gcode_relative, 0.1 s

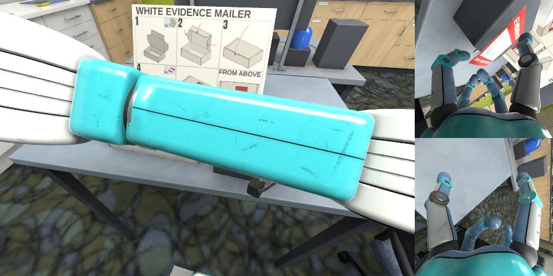R 442 -290 182, 75 16 -64, 37 -91 21, 126, tips 0 -74 123, 72 0 123, 0 73 123, 17 0 79. L 402 -71 103, 71 9 -70, -5 100 7, 86, tips 0 76 122, 40 0 123, 0 -23 123, 7 0 111. Base. Head 14 46. Camera 154 19 352, 67 17 -72, 24 -97 0

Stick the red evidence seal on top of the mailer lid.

T2 G91 G1 X4.4 Y0.3 Z-3.6 A0.0 B0.0 C0.0 S85.7
